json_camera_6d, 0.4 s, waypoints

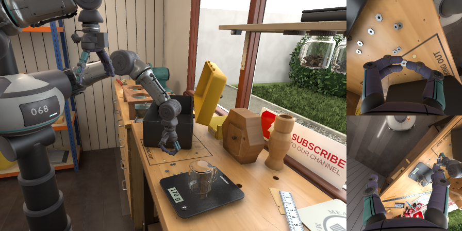R -186 -96 511, -3 93 37, 46 -31 83, 83, tips 0 -50 96, 8 49 97, -8 49 97. L -15 140 777, -3 93 37, -92 -17 36, 4, tips 0 8 84, 8 -8 85, -8 -7 84. Camera 462, 3 -93 -37
{"right": {"position": [-0.186, -0.096, 0.511], "rotation": [-0.888, -0.194, 0.417, 0.459, -0.315, 0.831], "gripper": 0.083, "thumb": [0.000, -0.050, 0.096], "index": [0.008, 0.049, 0.097], "middle": [-0.008, 0.049, 0.097]}, "left": {"position": [-0.015, 0.140, 0.777], "rotation": [-0.401, 0.324, -0.857, -0.916, -0.173, 0.363], "gripper": 0.004, "thumb": [0.000, 0.008, 0.084], "index": [0.008, -0.008, 0.085], "middle": [-0.008, -0.007, 0.084]}}

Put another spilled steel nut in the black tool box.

{"right": {"position": [-0.187, -0.096, 0.511], "rotation": [-0.888, -0.194, 0.417, 0.459, -0.315, 0.831], "gripper": 0.083, "thumb": [0.000, -0.050, 0.096], "index": [0.008, 0.049, 0.097], "middle": [-0.008, 0.049, 0.097]}, "left": {"position": [-0.014, 0.052, 0.804], "rotation": [-0.400, 0.324, -0.857, -0.916, -0.175, 0.361], "gripper": 0.001, "thumb": [0.000, 0.006, 0.083], "index": [0.008, -0.008, 0.084], "middle": [-0.008, -0.006, 0.083]}}
